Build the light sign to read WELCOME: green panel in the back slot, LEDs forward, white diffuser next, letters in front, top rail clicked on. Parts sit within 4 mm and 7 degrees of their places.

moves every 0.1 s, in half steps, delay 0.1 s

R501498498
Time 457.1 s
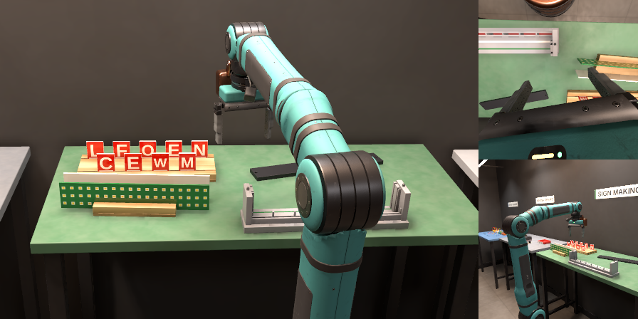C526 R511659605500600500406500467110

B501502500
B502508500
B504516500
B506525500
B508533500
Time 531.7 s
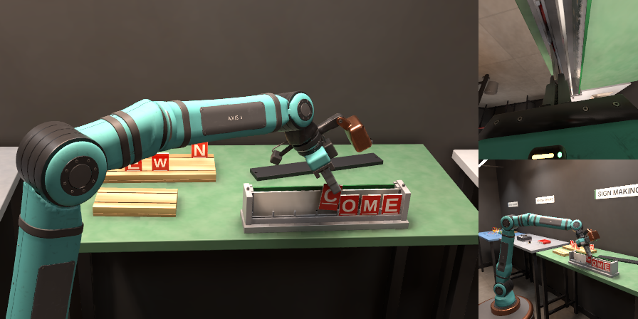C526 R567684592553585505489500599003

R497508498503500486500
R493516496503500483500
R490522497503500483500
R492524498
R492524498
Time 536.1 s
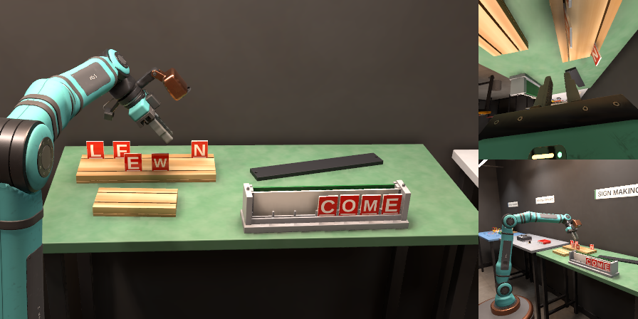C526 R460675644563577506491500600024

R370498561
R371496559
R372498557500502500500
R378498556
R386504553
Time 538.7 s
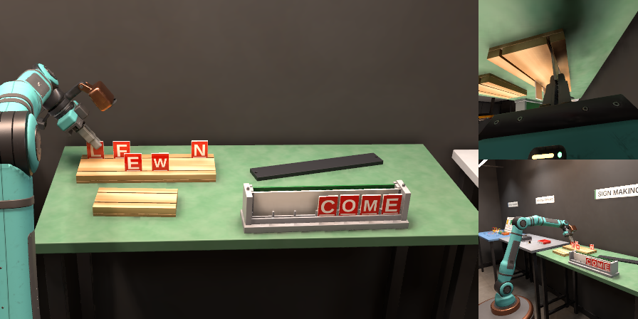C526 R414694666563577505491500600003

hold
R501470498
R502442497
R511404492
R522386485
R544380474
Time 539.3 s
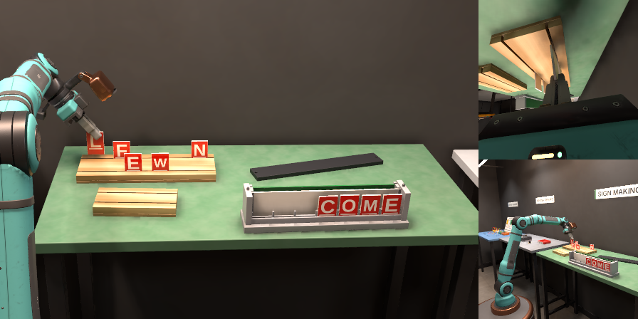C526 R415684666563578505491500600003

R564390462
R589420451
R605450442
R617476434
R620490432
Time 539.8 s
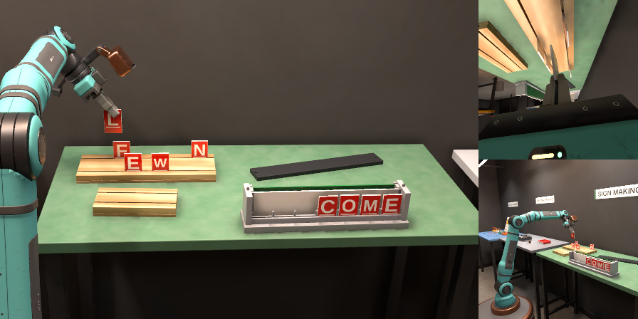C526 R434666656563578505491500600003

R620496432
R620496432
R620496432501498498500
R620498432
R620496432
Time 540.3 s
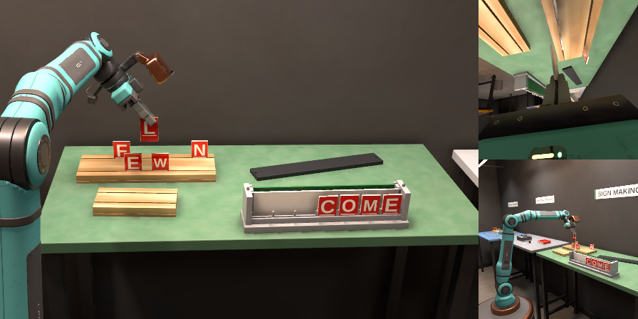C526 R459666642563578506491500600003

R619496434
R619496434500500500500
R618496431
R618496431
R620496432
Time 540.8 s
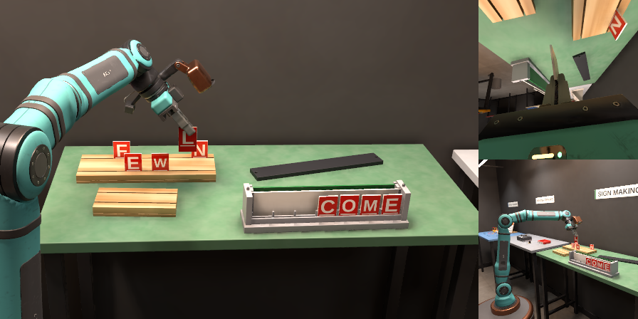C526 R485666628562578506490500600003

R620498432
R620496432
R620496432
R620496432
R620498432501498498500
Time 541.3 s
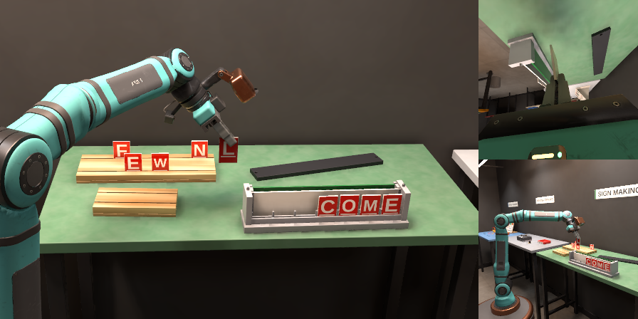C526 R508666615562578506490500600003

R620496432
R620496432
R619496434
R610496438
R600498443
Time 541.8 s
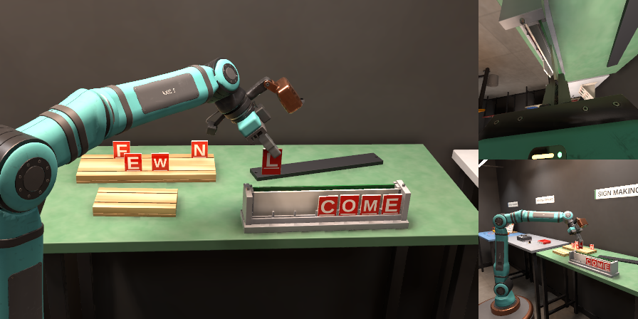C526 R534666601563578507489500599003

R585500449
R574508457
R557518468
R539524476
R519520486
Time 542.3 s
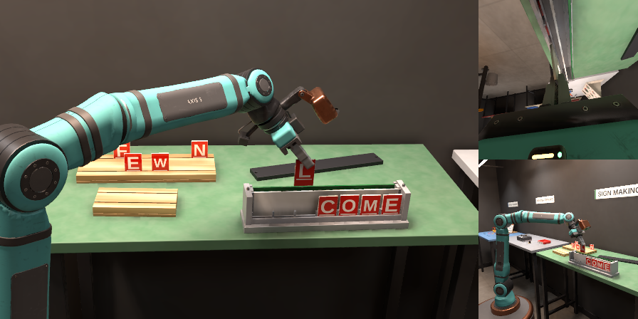C526 R552669591563578507489500599003

hold
hold
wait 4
R501514498499500506500
R504532497498500512500
R505552498497500517500
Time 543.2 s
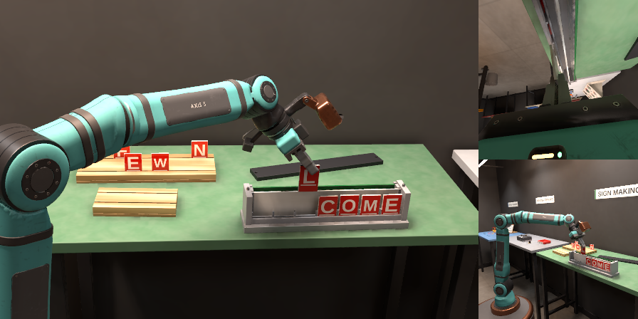C526 R553672591562578507489500599003

R505558498498500520500
R504550497
R502536497
R499522497
R499512497
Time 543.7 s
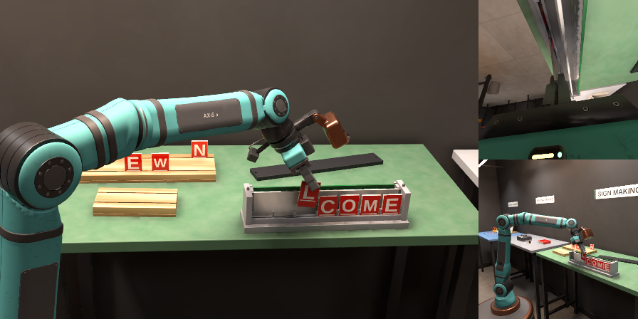C526 R554682591554584506489500599003

R503508499
R504504497501500498500
R499506497502500492500
R495508497502500485500
R493516496501500482500
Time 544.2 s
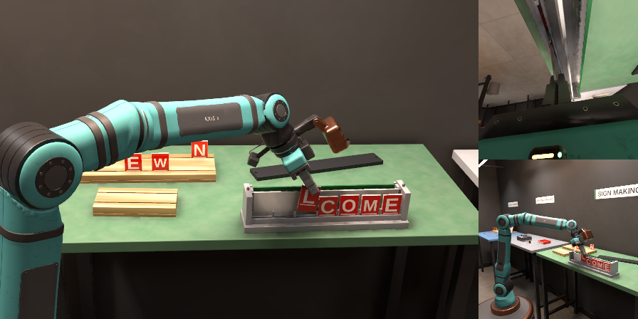C526 R554684591554584506489500599003

R490518497502498485500
R493524496
R495524497
R497520498501500498500
R497514496
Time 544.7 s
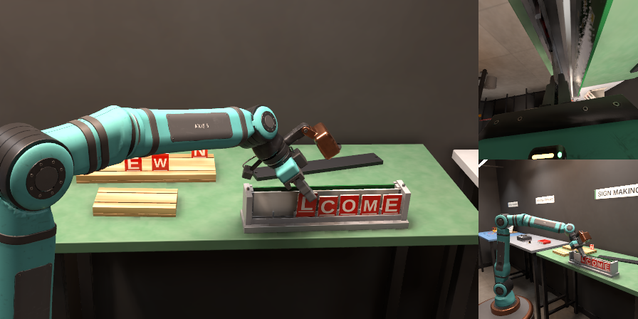C526 R553689591562578507489500599003

hold
hold
R499500497
hold
hold
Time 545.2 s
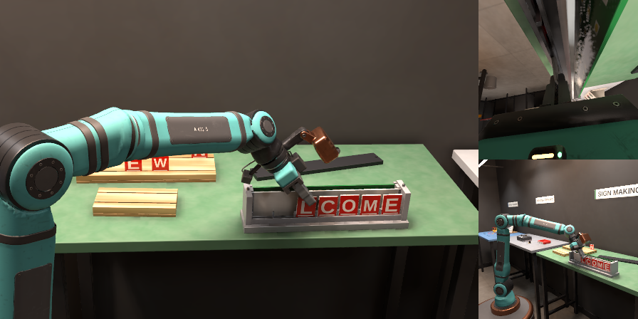C526 R553691591563578507489499599003

hold
R499500497499500502510
R499500497499500502508
hold
R498496499500500500500
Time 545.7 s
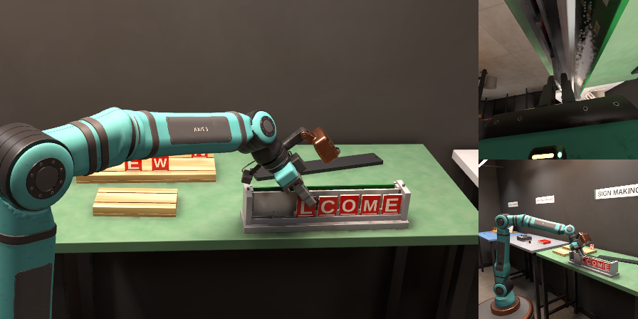C526 R553691591562578507489500599011

hold
hold
hold
hold
R499472497
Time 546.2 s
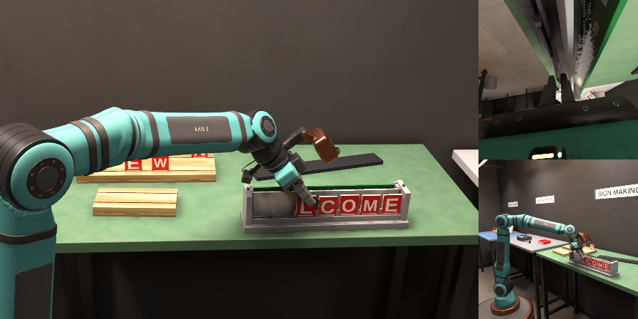C526 R553691591562578507489500599011

R497444498
R487416502
R474410510
R447430525
R420458538500502500513
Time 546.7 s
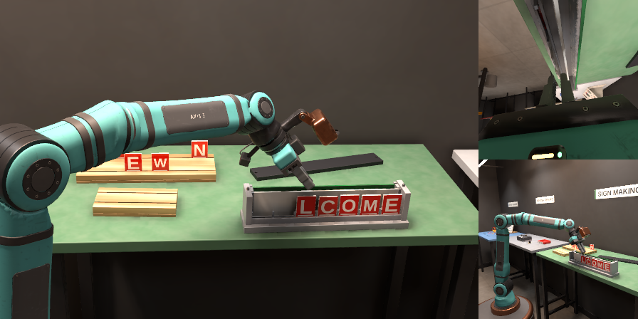C526 R550679592562578507489500599011

R397482550
R384492557
R379496561
R377498560
R377498560
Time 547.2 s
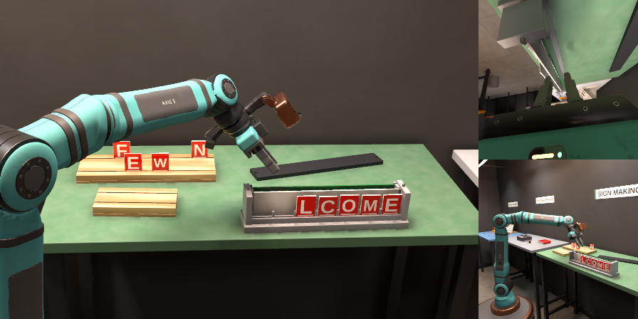C526 R526675605563578506490500599024

R377498560
R377498560
R377498560
R379498561
R379496561501502503500
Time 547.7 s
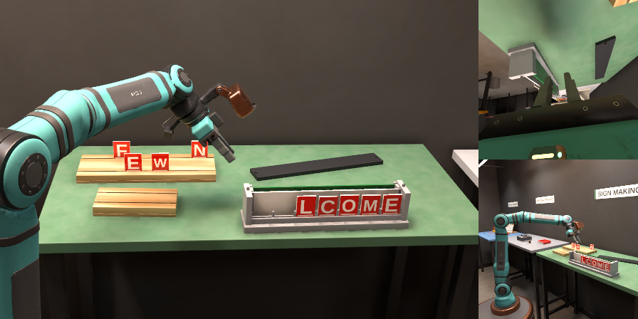C526 R503675617563578506490500599024

R379498561
R377498560
R377500560
R377498560
R379498561
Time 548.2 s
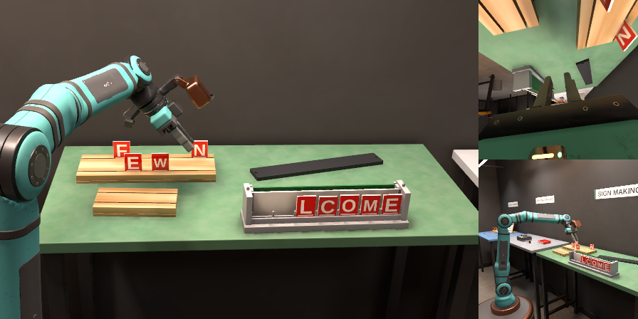C526 R474675632562578506491500600024

R380498559
R387500556
R394502551
R405514548500502500500
R415526542
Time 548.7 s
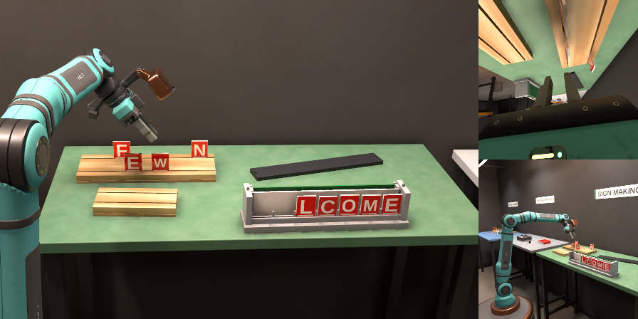C526 R453676643562578506491500600024

R437540531
R461542517
R484530505
hold
hold
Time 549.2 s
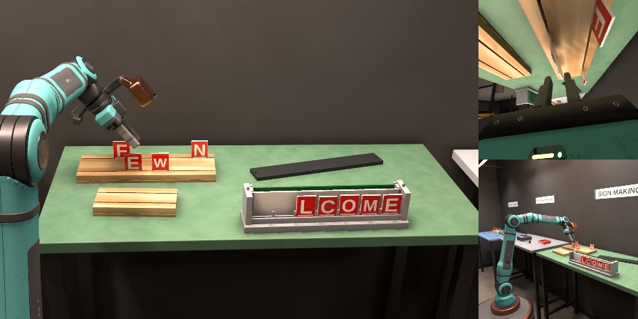C526 R443683649562578505492500600024

hold
R499522497
R499544497
R499558497
R499552497
R497532496502500501500
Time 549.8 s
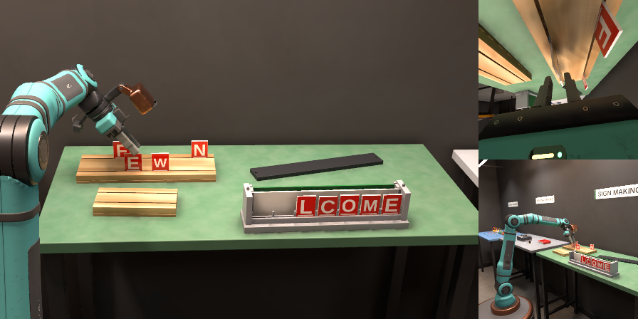C526 R443691649562578505492500600024

hold
R498502499
R498498499
R498498499500500500476
hold
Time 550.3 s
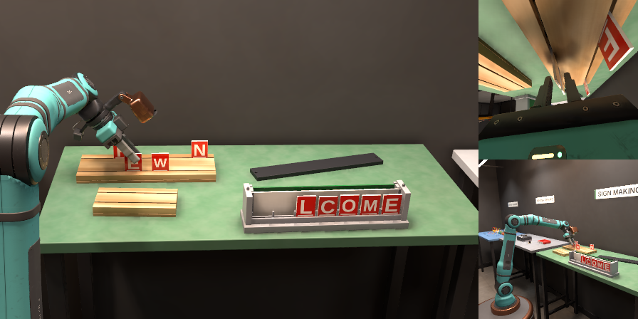C526 R442694649562578505492500600024

hold
hold
hold
hold
R499470497
R502440497
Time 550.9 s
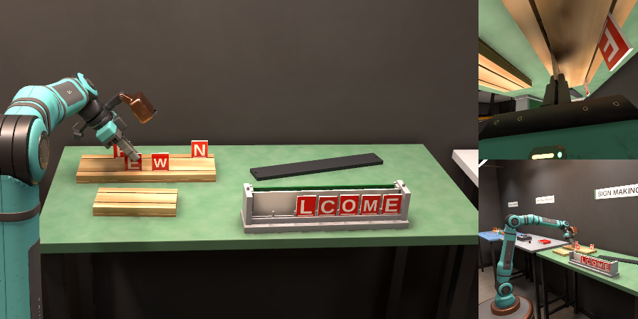C526 R442693649562578505492500600003

R510402490
R523384483
R544380470
R566392459500498500500
R589422442
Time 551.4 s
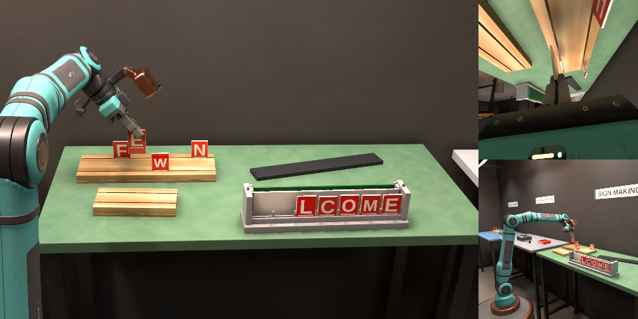C526 R449672645562579505491500600003

R606452433
R616480427
R619490426
R619496426
R618496424
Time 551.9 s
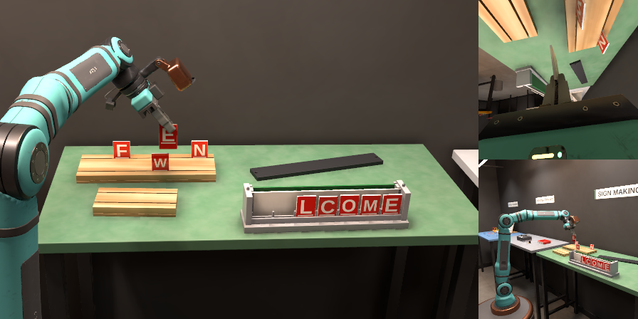C526 R470666632561579506491500600003

R618498424
R620496425
R620498425
R620496425
R618496424501498498500
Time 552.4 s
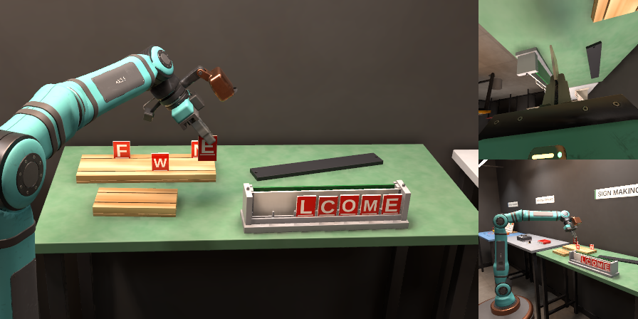C526 R498666615561579506491500600003

R620498425
R620498425
R619496426
R610496430
R600496434
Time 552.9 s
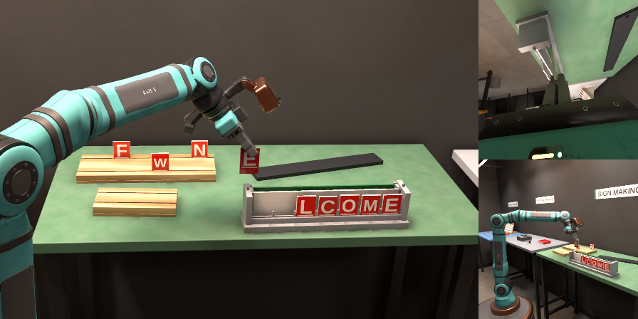C526 R523666599561579507490499599003

R588500444
R576506450
R557518463498500499500
R538526473
R520522484
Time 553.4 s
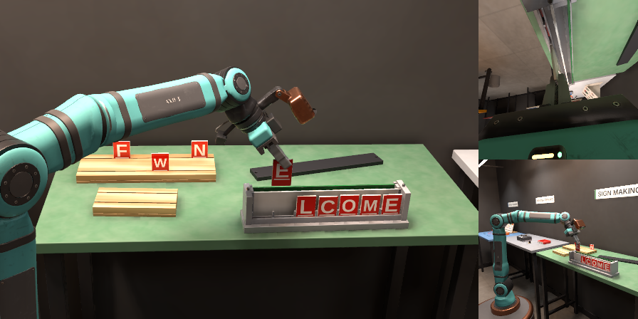C526 R539669590562579507490500599003

hold
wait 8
R497496498
hold
hold
hold
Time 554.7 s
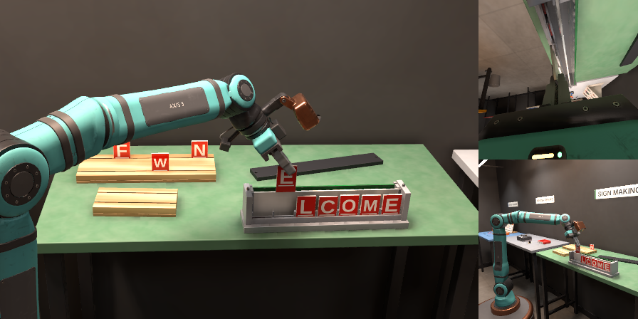C526 R540671589562578506490500599003

hold
R501514498502498505500
R504532497500498512500
R505552498500500516500
R505558498499500518500
R504550497498500512500
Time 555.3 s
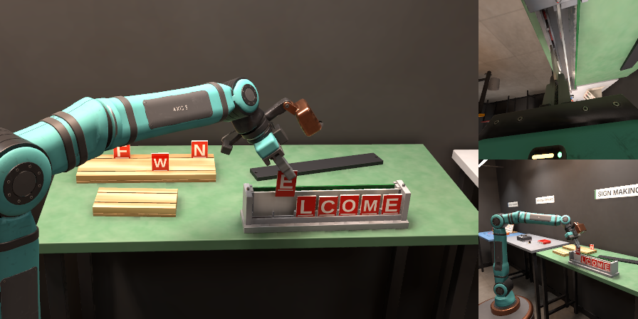C526 R540675589558581507489499599003

R502536497
R499522497
R499514497
R501508498
R504504497501500498500
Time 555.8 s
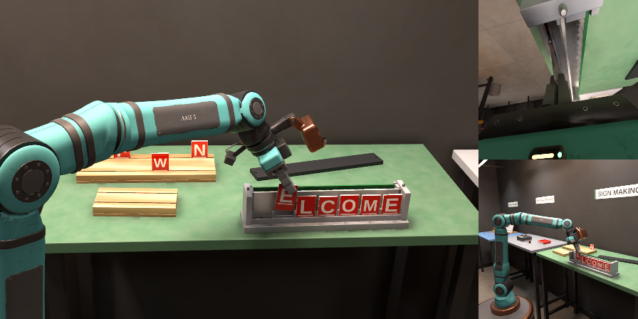C526 R541684589553585506489500599003

R501504498502500492500
R495506497502500488500
R490514497503500483500
R490520497502500485500
R491524495501500489500
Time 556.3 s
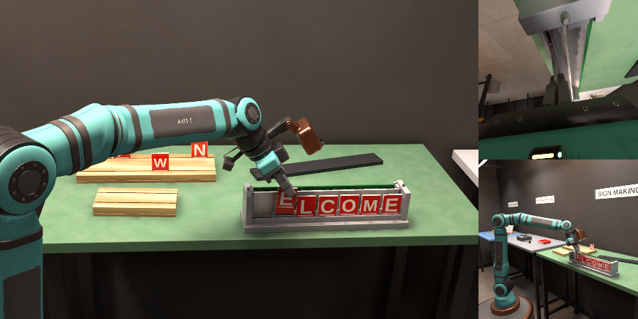C526 R541686589558581507489500599003

R495524497
R497520496
R498514499
R499506497
hold
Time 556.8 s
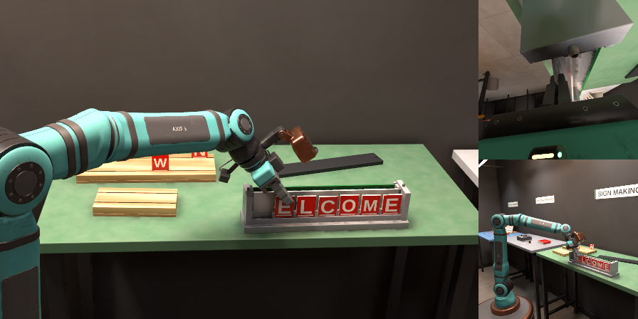C526 R540691589561579507489500599003

hold
hold
R499498497500500500510
R499498497500500500508
hold
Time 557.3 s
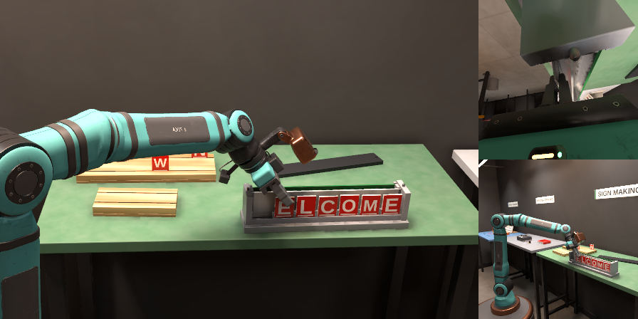C526 R540691589562578507489500599013

hold
hold
hold
hold
R498472499
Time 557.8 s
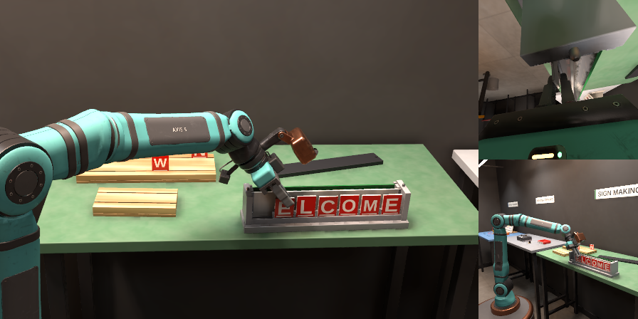C526 R540691589562578507489500599011

R497446498
R488418505
R476412514
R452428533
R429456550500502500513
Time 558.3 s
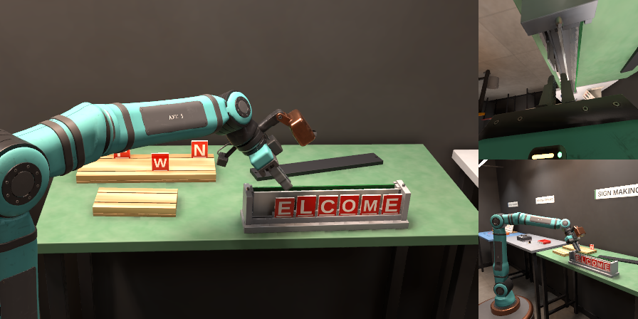C526 R536677592562578507489500599011

R409480566
R398492576
R393496578
R392498579
R390498579
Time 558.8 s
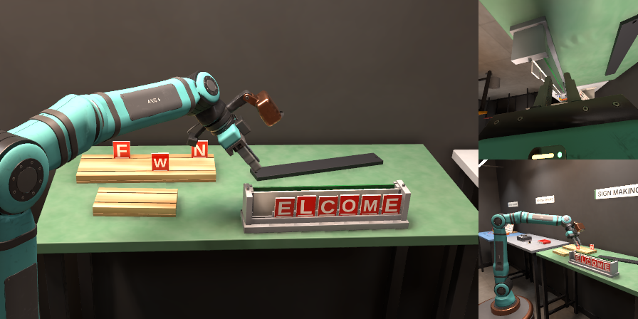C526 R516675608562578506490500599024

R392500579500500500500
R392498579
R392498579500502500500
R392498579
R392498579
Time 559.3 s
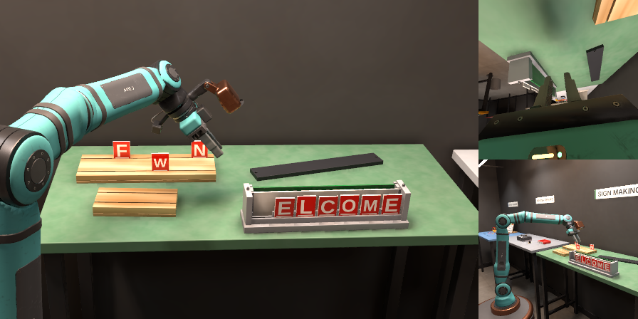C526 R493675625562578506491500600024

R392498579
R393498578
R398500572
R406504567502502501500
R416514561
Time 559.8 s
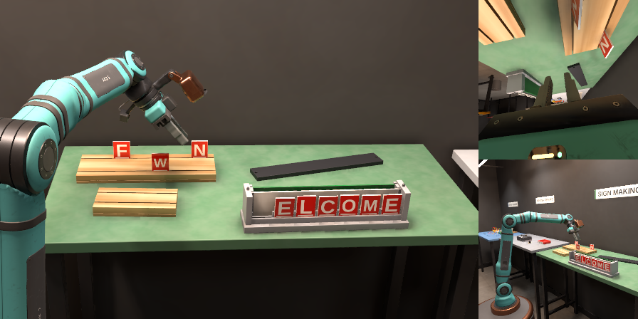C526 R473675640562578505491500600024

R423526556
R444538540500500500500
R467540523
R487530507
R496514500
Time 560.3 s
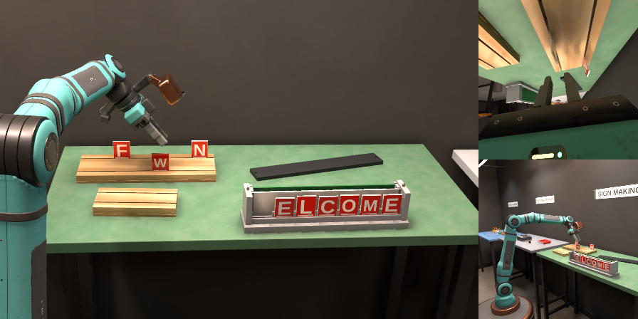C526 R460683650562578505492500600024

hold
hold
hold
R499520497
R499542497
R499558497
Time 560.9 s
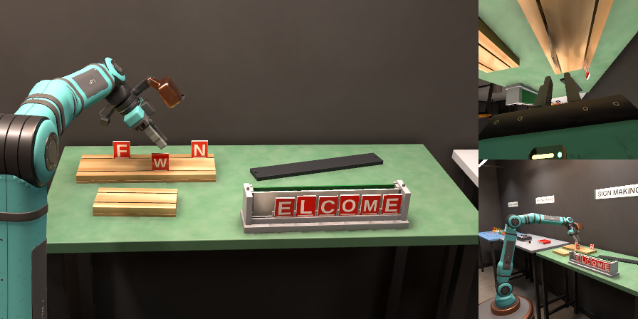C526 R460685650562578505492500600024

R499552497
R499534497
hold
hold
hold
